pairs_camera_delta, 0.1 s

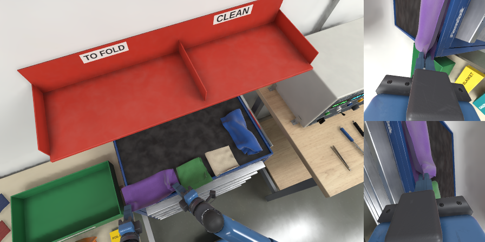R -22 284 938, -60 -32 73, -21 -82 -54, 2. L -220 363 896, -23 -49 84, 21 82 54, 6. Base. Camera 991, -2 -44 -90

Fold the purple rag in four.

R: grip=-2 | L: grip=-2 | base forward=+0 left=+0 turn_left=+0.0
